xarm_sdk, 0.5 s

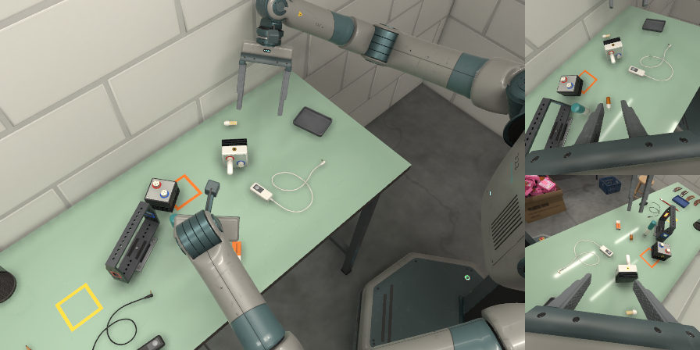R 687 -269 158, 3 58 -82, 99 6 8, 98. L 730 68 126, 12 -53 -84, -99 -16 -4, 40. Base. Camera 507 538 1099, 12 -53 -84, -98 -19 -1
right.set_servo_cartesian([687.2, -268.8, 158.0, 174.2, -34.8, 96.8])
right.set_gripper_position(651)
left.set_servo_cartesian([729.6, 67.9, 126.5, -177.3, -32.5, -82.2])
left.set_gripper_position(267)
base.move(0.0, 0.0, 0.0)

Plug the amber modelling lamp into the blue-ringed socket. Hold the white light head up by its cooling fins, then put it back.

right.set_servo_cartesian([755.7, -233.0, 111.8, 180.0, -24.7, 104.5])
left.set_servo_cartesian([760.0, 42.1, 81.0, -180.0, -21.9, -87.1])
base.move(0.0, 0.1, 0.0)
